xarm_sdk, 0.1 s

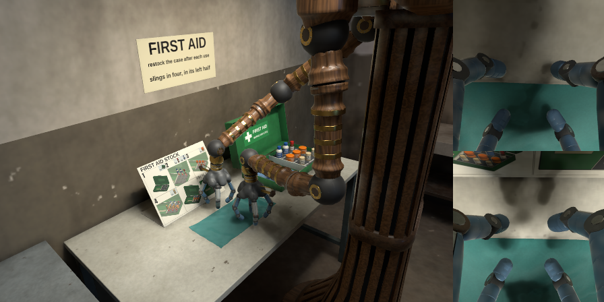R 613 111 849, 5 0 -100, -77 -64 -3, 75, tips 0 -47 179, 47 0 179, 0 47 179, -47 0 179. L 392 130 851, -5 1 -100, -65 76 4, 84, tips 0 52 179, 52 0 179, 0 -52 179, -52 0 179. Base. Camera -231 1122 1678, 56 -73 -40, -81 -59 -5
right.set_servo_cartesian([612.5, 110.7, 848.9, -178.0, -1.9, -50.4])
right.set_gripper_position(325)
right.move_thumb(0.0, -47.4, 178.8)
right.move_index(47.0, -0.1, 178.7)
right.move_middle(-0.1, 46.9, 178.8)
right.move_ring(-46.9, 0.1, 179.1)
left.set_servo_cartesian([392.5, 129.9, 850.7, 177.7, -2.1, -139.6])
left.set_gripper_position(366)
left.move_thumb(0.0, 51.9, 178.5)
left.move_index(52.4, 0.2, 179.0)
left.move_middle(-0.2, -51.8, 179.2)
left.move_ring(-52.0, -0.2, 178.8)
base.move(0.0, 0.0, 0.0)

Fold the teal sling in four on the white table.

right.set_servo_cartesian([615.0, 111.3, 833.3, -178.1, -2.0, -50.4])
right.set_gripper_position(326)
right.move_thumb(0.0, -47.5, 178.8)
right.move_index(46.9, -0.1, 178.6)
right.move_middle(-0.1, 46.8, 178.7)
right.move_ring(-46.8, 0.1, 179.0)
left.set_servo_cartesian([388.9, 129.9, 835.5, 177.8, -2.0, -139.6])
left.set_gripper_position(367)
left.move_thumb(0.0, 52.0, 178.5)
left.move_index(52.2, 0.2, 179.0)
left.move_middle(-0.2, -51.9, 179.1)
left.move_ring(-52.3, -0.2, 178.7)
base.move(0.1, 0.0, 0.0)
